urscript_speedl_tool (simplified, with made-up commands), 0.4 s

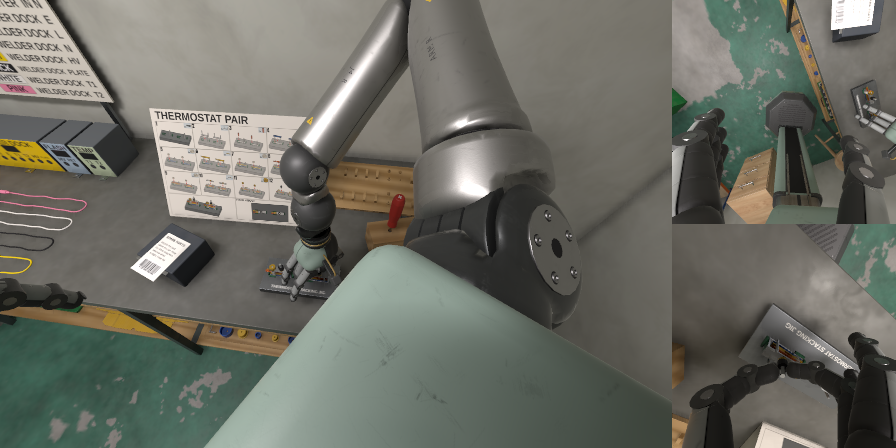R -41 580 304, -1 100 0, -85 -1 -53, 6, tips 0 -14 129, 23 78 145, 0 10 131, -23 78 145. L -335 278 55, 0 100 0, 62 0 79, 126, tips 0 76 145, 23 -74 147, 0 -74 147, -23 -74 147. Base. Head -52 52. Camera 638, 0 79 61, 100 0 0

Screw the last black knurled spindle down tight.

right: speedl(in_tool([0.000, 0.000, 0.000, 0.00, 0.00, 0.00]), a=5)
right: rq_move(225)
right: set_thumb([0.000, -0.019, 0.005])
right: set_index([0.000, 0.026, -0.013])
right: set_middle([0.000, 0.026, 0.005])
right: set_ring([0.000, 0.026, -0.013])
left: speedl(in_tool([0.000, 0.000, 0.000, 0.00, 0.00, 0.00]), a=5)
left: rq_move(0)
left: set_thumb([0.000, 0.000, 0.000])
left: set_index([0.000, 0.000, 0.000])
left: set_middle([0.000, 0.000, 0.000])
left: set_ring([0.000, 0.000, 0.000])
set_base([0.000, 0.000, 0.000])
set_head([0.00, 0.00])
